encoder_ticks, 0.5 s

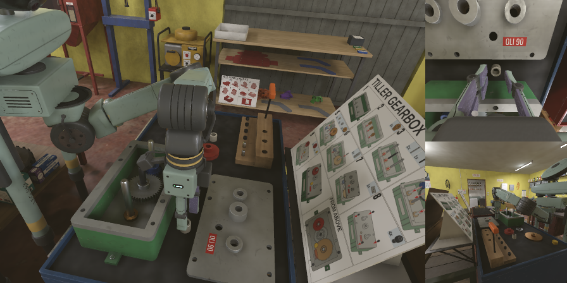R joints -12 110 70 102 65 104 97, 550 -309 53, 0 0 -100, -24 -97 0, 35. Torso joints 600. Base. Camera 558 -651 480, 9 81 -58, 100 -7 6
1909,3302,2839,3211,2790,3233,3153,35,600,0,0,2048

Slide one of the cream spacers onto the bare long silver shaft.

1903,3282,2859,3237,2809,3212,3146,35,600,0,0,2048
